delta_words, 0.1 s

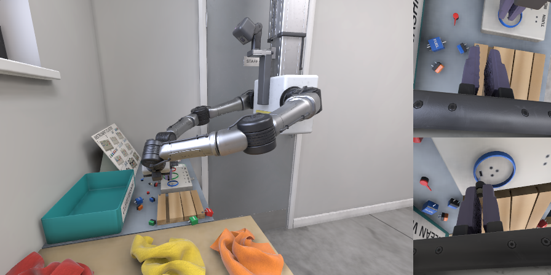R -183 369 814, 4 99 -16, 98 0 22, 7. L -199 308 697, -15 71 69, 98 0 22, 11. Base. Camera 1292, 0 22 98, 100 1 0

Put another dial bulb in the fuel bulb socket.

R right 1 down 3 away 1 tipaway 0 close 7 L near 1 B500500500
